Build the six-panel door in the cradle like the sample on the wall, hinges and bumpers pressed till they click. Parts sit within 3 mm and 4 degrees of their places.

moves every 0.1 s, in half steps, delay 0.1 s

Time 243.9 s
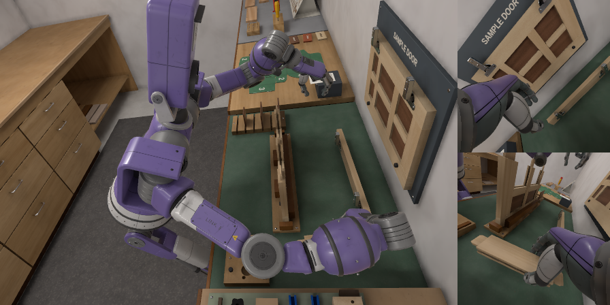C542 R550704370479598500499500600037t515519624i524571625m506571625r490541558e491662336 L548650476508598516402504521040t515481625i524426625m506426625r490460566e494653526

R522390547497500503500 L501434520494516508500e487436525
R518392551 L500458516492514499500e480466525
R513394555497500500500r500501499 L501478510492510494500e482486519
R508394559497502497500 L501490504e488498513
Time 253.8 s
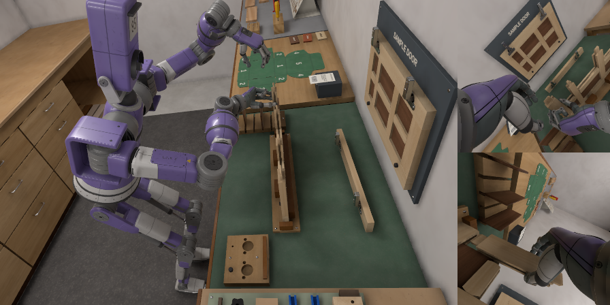C542 R513674506597523498502503600037t514519624i523572626m506571625r490543555e456666409 L501637515506599509405503532040t515481625i524426625m506426625r490460566e445638566

R498500489506500500500
R499500490
R499500493
hold
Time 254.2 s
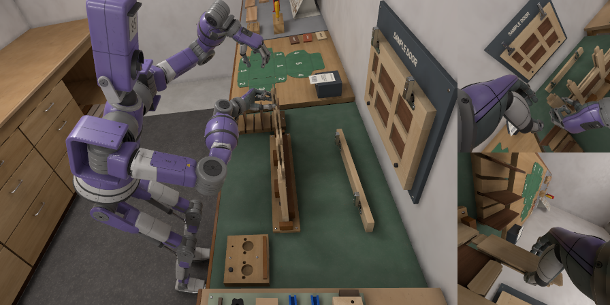C542 R512674505597523499501499600037t515519624i523572626m506572625r490543555e455668407 L501637515506599509405503532040t515481625i524426625m506426625r490460566e445638566

hold
hold
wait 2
R501500504497500500500
R504500510496500501500e508486512
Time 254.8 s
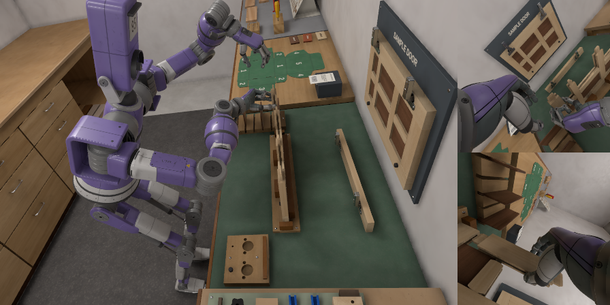C542 R512674504597523499501499600037t515519624i523572626m506571625r490543555e455668407 L501637515506599509405503532040t515481625i524426625m506426625r490460566e445638566

R503500513493500501500e509482513
R500500513
R499498508
hold
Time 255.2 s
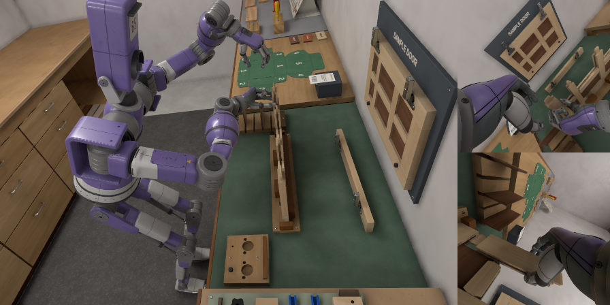C542 R513674507597523498501503600037t514519624i523571626m506572626r490543555e457665410 L501637515506599509405503532040t515481625i524426625m506426625r490460566e445638566

Rt503528493m500485495
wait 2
R500500497
R499500493504500499500
R496500490507500499500
